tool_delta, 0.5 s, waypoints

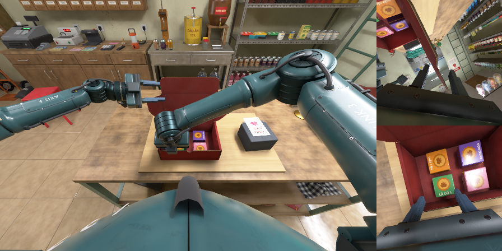R -53 435 298, 0 94 33, 100 0 0, 72. L -104 266 435, 93 21 31, -12 -62 77, 48. Base. Head 0 46. Camera 516, 0 72 69, 100 0 0

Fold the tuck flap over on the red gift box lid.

R495497501500500500500 L497500505500500505500 B500500500
